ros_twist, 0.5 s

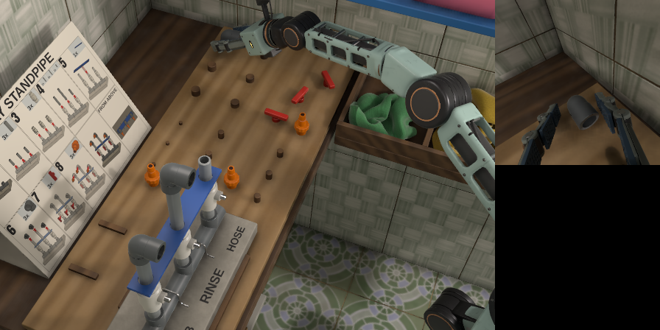R 922 -192 49, 81 -9 -57, -11 -99 0, 65. Base. Camera 68 777 1156, 40 -48 -78, -77 -63 0

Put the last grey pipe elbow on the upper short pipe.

twist: {linear: {x: 0.000, y: 0.000, z: 0.000}, angular: {x: 0.00, y: 0.00, z: 0.00}}
gripper: {position: 0.014}
cmd_vel: {linear: {x: 0.000, y: 0.000}, angular: {z: 0.000}}
